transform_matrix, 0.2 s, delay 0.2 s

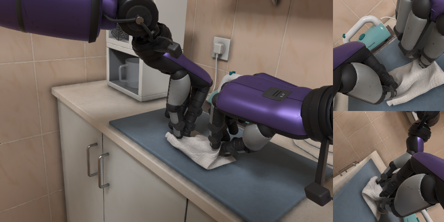R 755 -362 908, 58 13 -80, 48 75 47, 0, tips 26 69 218, 37 92 221, 7 88 220, -22 88 213, -48 92 191. L 850 -266 883, 1 2 -100, -70 71 1, 0, tips 24 -73 218, 37 -88 220, 7 -87 218, -22 -88 213, -48 -92 191. Camera 169 -256 1204, 93 5 -37, 8 -99 7
right matrix: -0.658 0.475 0.584 0.755 0.653 0.746 0.128 -0.362 -0.375 0.466 -0.802 0.908; gripper: 0.000; thumb: 0.026 0.069 0.218; index: 0.037 0.092 0.221; middle: 0.007 0.088 0.220; ring: -0.022 0.088 0.213; little: -0.048 0.092 0.191
left matrix: -0.714 -0.700 0.011 0.850 -0.700 0.714 0.018 -0.266 -0.020 0.006 -1.000 0.883; gripper: 0.000; thumb: 0.024 -0.073 0.218; index: 0.037 -0.088 0.220; middle: 0.007 -0.087 0.218; ring: -0.022 -0.088 0.213; little: -0.048 -0.092 0.191

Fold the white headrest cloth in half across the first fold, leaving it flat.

right matrix: -0.658 0.476 0.584 0.755 0.653 0.746 0.128 -0.362 -0.375 0.466 -0.802 0.908; thumb: 0.029 0.096 0.208; index: 0.035 0.073 0.214; middle: 0.008 0.080 0.216; little: -0.048 0.093 0.191
left matrix: -0.713 -0.700 0.049 0.851 -0.701 0.712 -0.030 -0.268 -0.014 -0.056 -0.998 0.895; thumb: 0.029 -0.099 0.208; index: 0.035 -0.076 0.214; middle: 0.008 -0.083 0.216
